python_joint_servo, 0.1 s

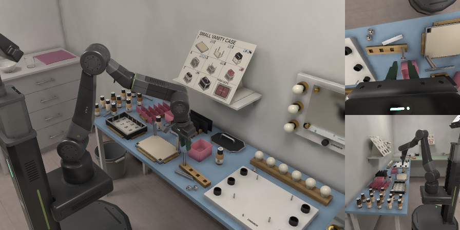R joints 44 27 80 7 66 -42, 400 -382 128, 17 -1 -99, 7 100 0, 27. Torso joints 245. Base. Camera -386 -1127 908, 60 63 -50, 73 -69 0
arm.servo_j([0.765, 0.473, 1.393, 0.123, 1.144, -0.735])
arm.gripper.move(0.027)
torso.move(0.245)
base.move(0.000, 0.000, 0.000)

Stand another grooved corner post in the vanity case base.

arm.servo_j([0.763, 0.476, 1.402, 0.122, 1.132, -0.733])
